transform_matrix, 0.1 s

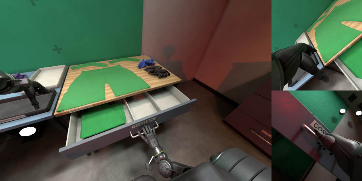R 371 -172 12, 85 7 -52, 52 5 85, 0, tips 54 80 67, 20 68 89, 4 72 94, -11 66 89, -32 55 76. L 536 262 312, 0 0 -100, -100 0 0, 81, tips 13 10 103, 18 -89 104, 3 -90 105, -11 -90 102, -24 -88 86. Base. Head -20 40. Camera 132 -28 596, 72 -26 -65, -34 -94 0
right matrix: -0.087 0.522 0.849 0.371 0.996 0.048 0.073 -0.172 -0.003 0.852 -0.524 0.012; gripper: 0.000; thumb: 0.054 0.080 0.067; index: 0.020 0.068 0.089; middle: 0.004 0.072 0.094; ring: -0.011 0.066 0.089; little: -0.032 0.055 0.076
left matrix: 0.000 -1.000 -0.002 0.536 -1.000 0.000 -0.001 0.262 0.001 0.002 -1.000 0.312; gripper: 0.081; thumb: 0.013 0.010 0.103; index: 0.018 -0.089 0.104; middle: 0.003 -0.090 0.105; ring: -0.011 -0.090 0.102; little: -0.024 -0.088 0.086
base: 0.000 0.000 0.000
head: -0.352 0.700

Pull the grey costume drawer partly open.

right matrix: -0.048 0.529 0.847 0.348 0.999 0.027 0.040 -0.175 -0.002 0.848 -0.530 0.010; thumb: 0.054 0.081 0.067; middle: 0.002 0.071 0.096; little: -0.032 0.051 0.071
left matrix: 0.000 -1.000 -0.002 0.536 -1.000 0.000 0.000 0.261 0.000 0.002 -1.000 0.312
head: -0.354 0.701
